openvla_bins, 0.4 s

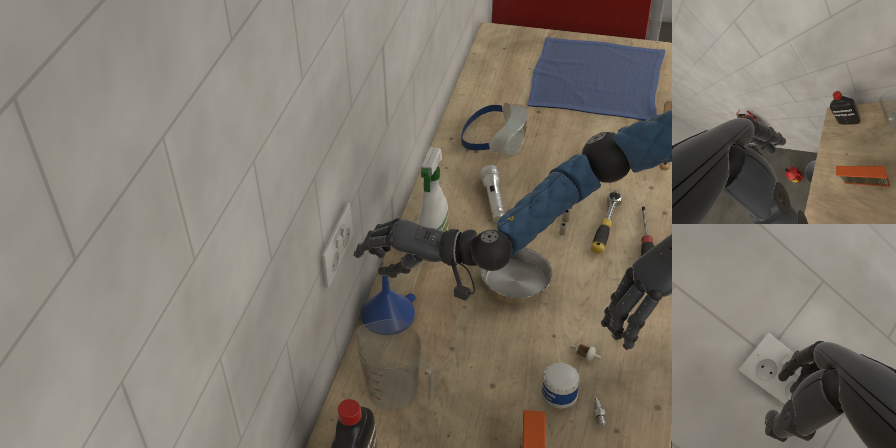R 75 69 1823, -61 40 68, -72 -63 -29, 25, tips 20 25 123, 27 84 124, 6 50 106, -13 45 102. L 436 118 1376, 9 72 69, 89 -36 27, 96, tips 17 13 122, 29 -106 123, 6 -107 125, -18 -107 121. Camera 1579, -8 -72 -69

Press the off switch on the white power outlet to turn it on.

191 133 104 128 128 128 255 128 111 127 130 147 129 128 145 129 126 141 128 130 127 128 128 128 128 255 128 128 128 128 128 128 128 128 128 128 128 128
